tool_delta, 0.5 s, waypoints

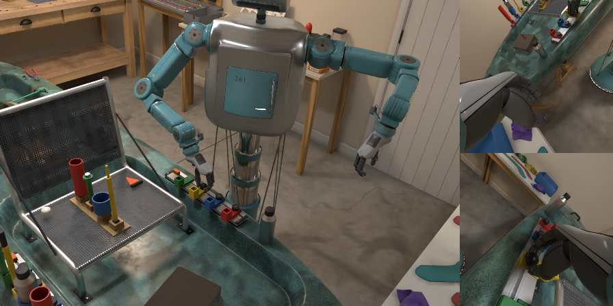R -34 1036 1317, 0 100 -1, 68 -1 -73, 20, tips 7 28 123, 26 63 125, 9 64 125. L 519 818 1187, 25 95 19, 76 -31 58, 40, tips 15 -19 124, 24 -74 125, 6 -74 126. Base. Camera 1066, 4 55 83, 100 -6 0

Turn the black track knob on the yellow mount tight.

R500500499500500431513t507494500i499507500m499507499 L500500500500500501499t500499500i500500500m500501500 B500500500
